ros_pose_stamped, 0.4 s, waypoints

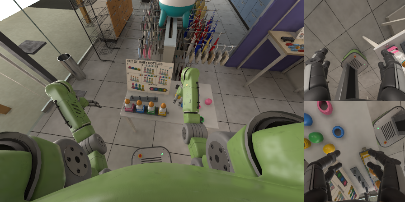R 480 -244 189, 0 1 -100, -82 57 1, 68, tips 19 -42 147, 18 42 147, -18 42 147, -18 -42 146. L 410 396 216, 0 0 -100, 67 -75 0, 126, tips 18 74 147, 18 -74 147, -18 -74 147, -18 74 147. Base. Camera 99 -5 849, 50 -4 -87, -8 -100 0
right_pose: {position: {x: 0.4797, y: -0.2441, z: 0.1889}, orientation: {x: -0.466, y: 0.885, z: 0.004, w: 0.000}}
right_gripper: {position: 0.0677}
right_thumb: {thumb_x: 0.0187, thumb_y: -0.0418, thumb_z: 0.1466}
right_index: {index_x: 0.0184, index_y: 0.0419, index_z: 0.1467}
right_middle: {middle_x: -0.0184, middle_y: 0.0419, middle_z: 0.1469}
right_ring: {ring_x: -0.0184, ring_y: -0.0416, ring_z: 0.1464}
left_pose: {position: {x: 0.4104, y: 0.3961, z: 0.2161}, orientation: {x: 0.934, y: 0.356, z: 0.002, w: 0.001}}
left_gripper: {position: 0.1261}
left_thumb: {thumb_x: 0.0184, thumb_y: 0.0740, thumb_z: 0.1466}
left_index: {index_x: 0.0184, index_y: -0.0741, index_z: 0.1465}
left_middle: {middle_x: -0.0184, middle_y: -0.0741, middle_z: 0.1465}
left_ring: {ring_x: -0.0184, ring_y: 0.0741, ring_z: 0.1465}
base: {forward: 0.0000, left: 0.0000, turn_left: 0.000}

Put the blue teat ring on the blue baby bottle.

right_pose: {position: {x: 0.5038, y: -0.3271, z: 0.1202}, orientation: {x: -0.466, y: 0.885, z: 0.000, w: -0.001}}
right_gripper: {position: 0.0680}
right_thumb: {thumb_x: 0.0187, thumb_y: -0.0422, thumb_z: 0.1466}
right_index: {index_x: 0.0184, index_y: 0.0422, index_z: 0.1467}
right_middle: {middle_x: -0.0184, middle_y: 0.0418, middle_z: 0.1470}
right_ring: {ring_x: -0.0184, ring_y: -0.0417, ring_z: 0.1464}
left_pose: {position: {x: 0.4104, y: 0.3958, z: 0.2161}, orientation: {x: 0.934, y: 0.356, z: 0.002, w: -0.001}}
base: {forward: -0.0001, left: 0.0001, turn_left: 0.000}
